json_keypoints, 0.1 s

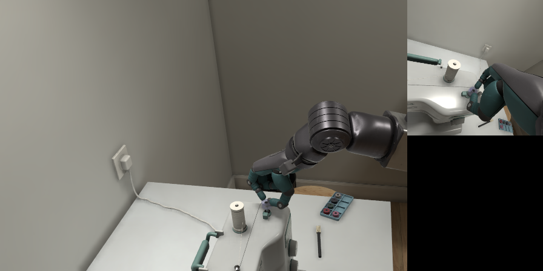R 577 -324 311, 16 3 -99, 26 -97 1, 0, tips 17 33 105, 18 61 105, 7 32 71, -8 29 64, -17 31 57. Camera 940 294 897, -32 -81 -49, -88 44 -14
{"arm": {"points": [558.7, -327.7, 429.9, 574.7, -314.4, 311.2, 579.9, -333.7, 311.5], "thumb": [16.9, 33.5, 104.7], "index": [18.5, 60.6, 104.5], "middle": [6.8, 32.3, 70.9], "ring": [-7.8, 28.9, 64.1], "little": [-16.9, 31.3, 56.9]}}

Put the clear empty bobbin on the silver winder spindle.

{"arm": {"points": [558.7, -327.6, 423.4, 574.7, -314.3, 304.8, 580.0, -333.7, 305.0], "thumb": [16.6, 37.4, 101.8], "index": [19.4, 54.4, 100.8], "middle": [6.8, 32.3, 70.5], "ring": [-8.2, 29.0, 63.2], "little": [-16.8, 31.7, 57.3]}}
